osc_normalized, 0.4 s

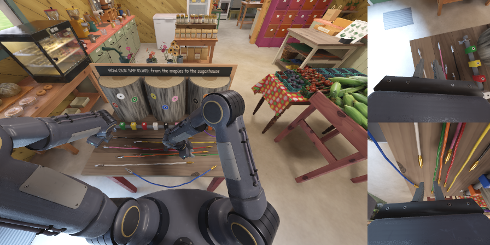R 378 -48 93, 6 -49 -87, 99 11 0, 23. L 376 425 236, 11 55 -83, 96 -29 -6, 23. Base. Head 0 50. Camera 49 1 773, 64 0 -77, 0 -100 0

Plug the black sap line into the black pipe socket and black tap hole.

[0.068, -0.030, -0.161, -0.003, -0.003, -0.006, 0.58, 0.246, 0.126, -0.206, 0.045, -0.041, 0.106, 0.58, 0.000, 0.002, 0.000, 0.000, 0.000]
